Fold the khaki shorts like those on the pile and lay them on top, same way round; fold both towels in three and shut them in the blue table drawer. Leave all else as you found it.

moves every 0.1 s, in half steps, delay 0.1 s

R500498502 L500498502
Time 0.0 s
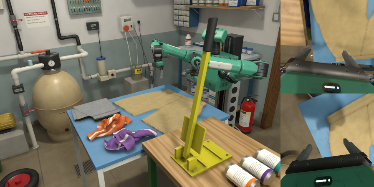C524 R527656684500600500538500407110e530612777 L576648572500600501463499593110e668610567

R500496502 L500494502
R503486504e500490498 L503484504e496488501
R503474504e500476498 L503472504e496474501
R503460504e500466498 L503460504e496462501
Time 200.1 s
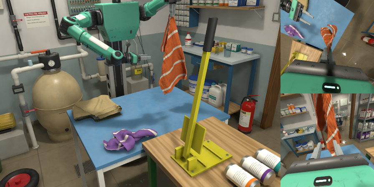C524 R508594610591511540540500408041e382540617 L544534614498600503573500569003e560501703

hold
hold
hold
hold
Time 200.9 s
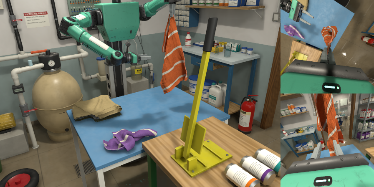C524 R508594610591511540540500408041e382540617 L544534614498600503573500569003e560501703

hold
hold
hold
hold
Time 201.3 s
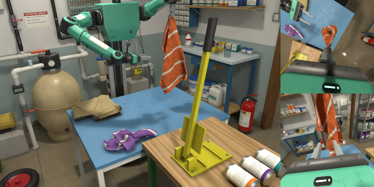C524 R508594610591511540540500408041e382540617 L544534614498600503573500569003e560501703

hold
hold
hold
hold
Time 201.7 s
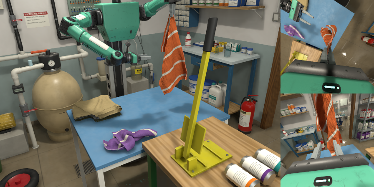C524 R508594610591511540540500408041e382540617 L544534614498600503573500569003e560501703

hold
hold
hold
hold
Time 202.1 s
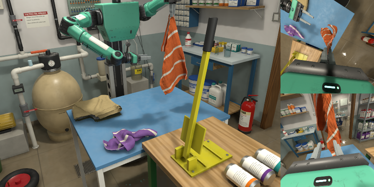C524 R508594610591511540540500408041e382540617 L544534614498600503573500569003e560501703

hold
hold
hold
hold
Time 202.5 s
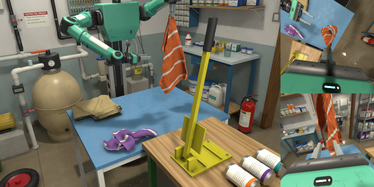C524 R508594610591511540540500408041e382540617 L544534614498600503573500569003e560501703

hold
hold
hold
hold
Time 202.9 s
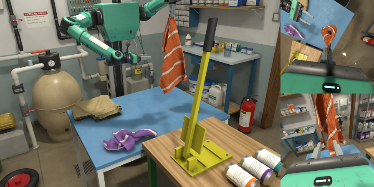C524 R508594610591511540540500408041e382540617 L544534614498600503573500569003e560501703

hold
hold
hold
hold
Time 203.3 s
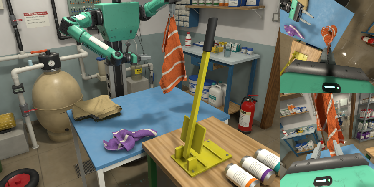C524 R508594610591511540540500408041e382540617 L544534614498600503573500569003e560501703

hold
hold
hold
hold
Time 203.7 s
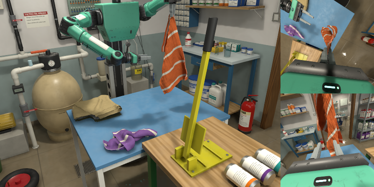C524 R508594610591511540540500408041e382540617 L544534614498600503573500569003e560501703

hold
hold
hold
hold
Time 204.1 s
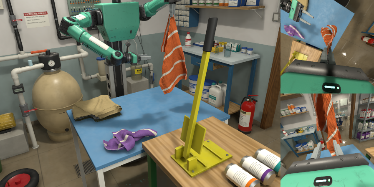C524 R508594610591511540540500408041e382540617 L544534614498600503573500569003e560501703

hold
hold
hold
hold
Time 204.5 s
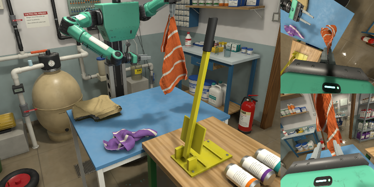C524 R508594610591511540540500408041e382540617 L544534614498600503573500569003e560501703

hold
hold
hold
hold
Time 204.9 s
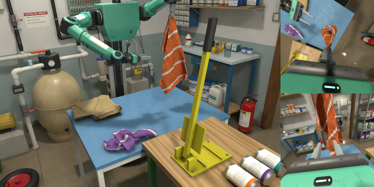C524 R508594610591511540540500408041e382540617 L544534614498600503573500569003e560501703

hold
hold
hold
hold
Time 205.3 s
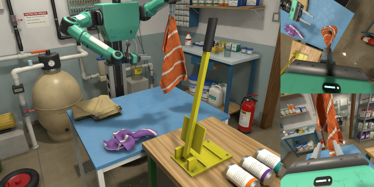C524 R508594610591511540540500408041e382540617 L544534614498600503573500569003e560501703

R521496514502494498497
R541498522501486496500
R551500528503484493500
R551500528503484493497
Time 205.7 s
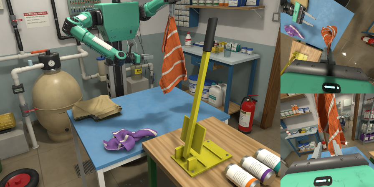C524 R515594613588508547547500412038e391542617 L544534614498600503573500569003e560501703

R551498528503484495500
R546496525501486496500
R526498519502492498500
hold
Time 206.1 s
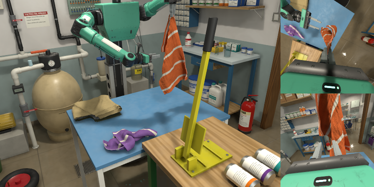C524 R524594618583504556556500417035e402545617 L545534614498600503573500569003e561501703

L499498504
hold
hold
R500498502
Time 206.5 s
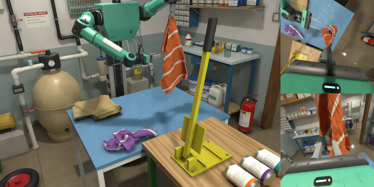C524 R524594618583504556556500417035e402545617 L544534614498600503573500569003e561501703

hold
R500498502
hold
R498498502
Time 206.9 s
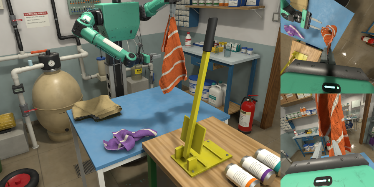C524 R524594618583504556556500417035e402545617 L545534614498600503573500569003e561501703

hold
hold
hold
hold
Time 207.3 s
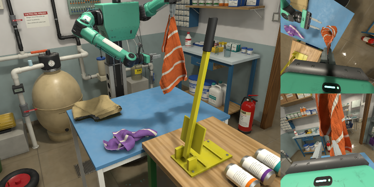C524 R524594618583504556556500417035e402545617 L545534614498600503573500569003e561501703

hold
hold
hold
hold
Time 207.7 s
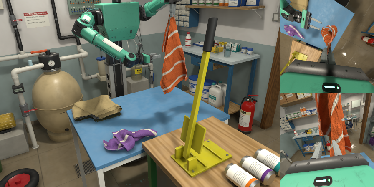C524 R524594618583504556556500417035e402545617 L545534614498600503573500569003e561501703

hold
hold
hold
hold
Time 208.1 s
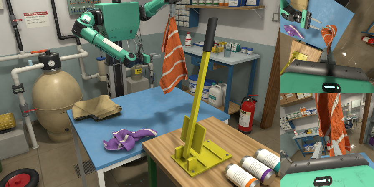C524 R524594618583504556556500417035e402545617 L545534614498600503573500569003e561501703

hold
hold
hold
hold
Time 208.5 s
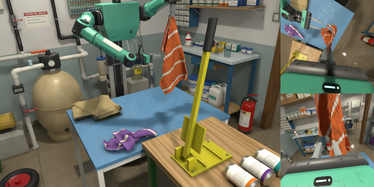C524 R524594618583504556556500417035e402545617 L545534614498600503573500569003e561501703

hold
hold
hold
hold
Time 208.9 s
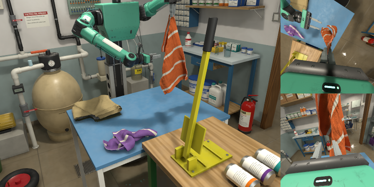C524 R524594618583504556556500417035e402545617 L545534614498600503573500569003e561501703

hold
hold
hold
hold
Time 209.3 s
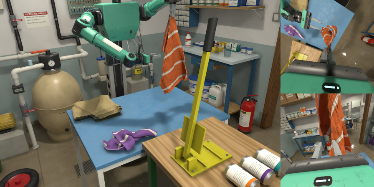C524 R524594618583504556556500417035e402545617 L545534614498600503573500569003e561501703

hold
hold
hold
hold
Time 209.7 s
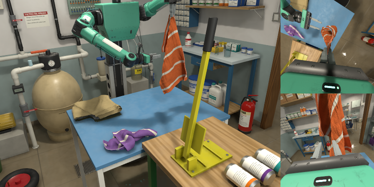C524 R524594618583504556556500417035e402545617 L545534614498600503573500569003e561501703

hold
hold
hold
hold
hold
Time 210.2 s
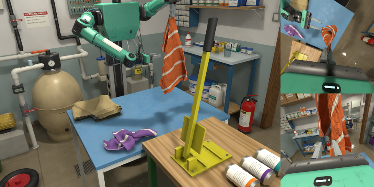C524 R524594618583504556556500417035e402545617 L545534614498600503573500569003e561501703

hold
hold
hold
hold
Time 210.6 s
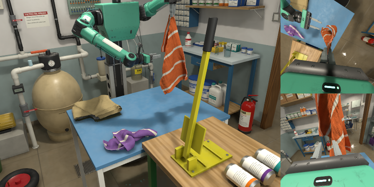C524 R524594618583504556556500417035e402545617 L545534614498600503573500569003e561501703

hold
hold
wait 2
R502490508500494500500
R503482514500488500500
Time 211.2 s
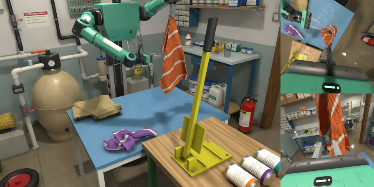C524 R524594618583504556556501417035e403544617 L544534614498600503573500569003e561501703

R506478521500482500500
R509476525500478500500
R512476528500476500500
R514482530500478500500
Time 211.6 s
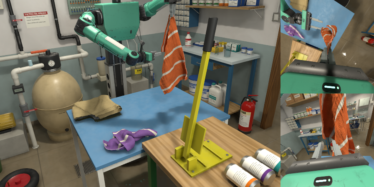C524 R525590621576504565565501424035e407542617 L544534614498600503573500569003e561501703

R519490531500488500500
R523494532
R523496534
R525496532
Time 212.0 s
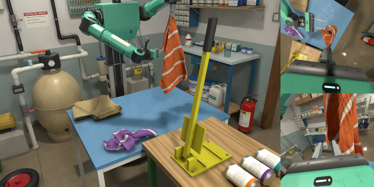C524 R530588628569504573573501431035e415541618 L545534614497600503573500569003e561501703

R520496527
R514498520
hold
R501498504
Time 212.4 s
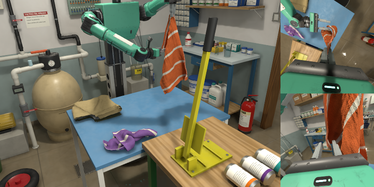C524 R534587632569504573573501431035e417541619 L545534614498600503573500569003e561501703

hold
hold
hold
hold
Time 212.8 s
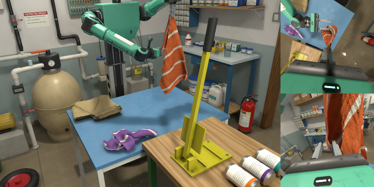C524 R534587632569504573573501431035e417541619 L545534614498600503573500569003e561501703

hold
hold
R497498505
hold
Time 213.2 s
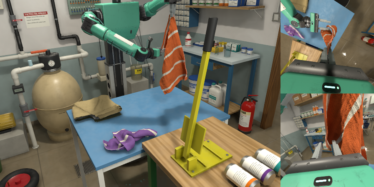C524 R534587632569504572573501431035e417541619 L545534614498600503573500569003e561501703

R498498502
hold
hold
hold
hold
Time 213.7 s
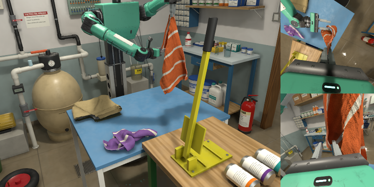C524 R534587632569504572573501431035e417541619 L545534614498600503573500569003e561501703

hold
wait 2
R499498504500498500495
hold
hold
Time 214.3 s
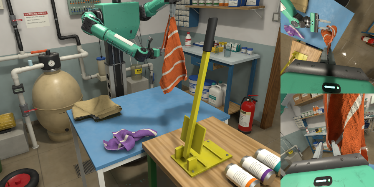C524 R534587633568504573573501432030e417541619 L545534614498600503573500569003e561501703

R498498502
R498498502500500498491
hold
hold
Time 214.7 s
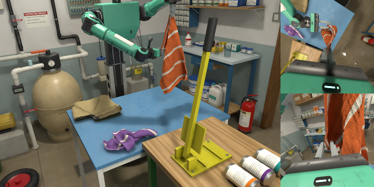C524 R534588632568504573573500432021e417541619 L545534614498600503573500569003e561501703

hold
R498498502500500500492
hold
hold
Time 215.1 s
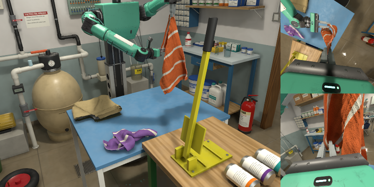C524 R534588632568504573573500432013e417541619 L545534614498600503573500569003e561501703

hold
R498498502500500500494
hold
hold
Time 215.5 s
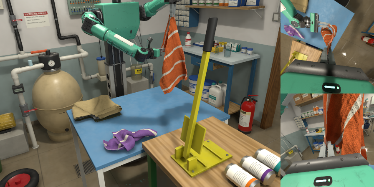C524 R534588632568503573573500432004e417541619 L545534614498600503573500569003e561501703

hold
hold
hold
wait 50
R499498504e513492503 Le492504489
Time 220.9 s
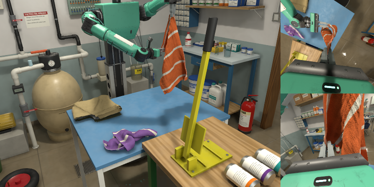C524 R534588632568503573573500432004e417542619 L545534614498600503573500569003e561501703

Re524474507
Re533462510
R501496504e539462510 Le492506489
Re550454516
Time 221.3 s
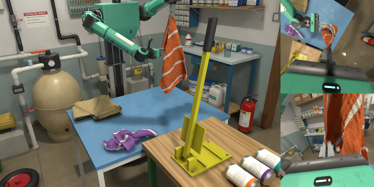C524 R534587632568503573573500432004e420538619 L545534614498600503573500569003e561501703

R500494502498502500500e544458516
R494500501500506500500e514480507 L501500506500496500500
R486498501502512498500e487494497 L502502508500494502500
R475500499504518497500 L502504510500490502500
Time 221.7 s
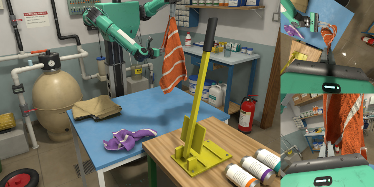C524 R533588632570503571571500429004e424528621 L545534615497600503571500570003e561501704

R470498494504524497500 L504508509502486502500
R468498494504526497500 L506510511502484502500
R468496494504528497500 L506508511502484502500
R470496494502528500500 L506508511502484502500
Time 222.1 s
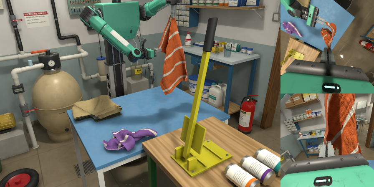C524 R527587631582500557557501418004e410527618 L546536616496600504564500577003e564502705

R470496492500526502500 L504510511503484504500
R470496492499526504500 L504510511501482504500
R470496492497526507500 L504508509500482502500
R470494492496526511500 L504508509500482502500
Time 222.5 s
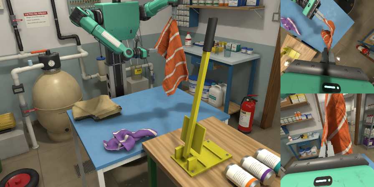C524 R521587628592502540539502408004e396527617 L548539618493600504554500584003e566504706

R469490490495524513500 L504510511503480504500e502504502
R469490488491522514500 L504510511501480504500
R471490488489520515500 L504508511501480504500
R474488485489518517500 L506508511501482504500
